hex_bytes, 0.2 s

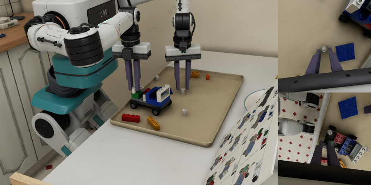R -51 477 987, 0 100 0, 94 0 -34, 14. L 137 527 1070, 0 100 0, -100 0 -4, 26. Base. Camera 1310, -3 45 89, 100 7 0

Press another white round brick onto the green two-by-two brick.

7F67FD7FA800800800FFF7FE800857800800800CB3800800800
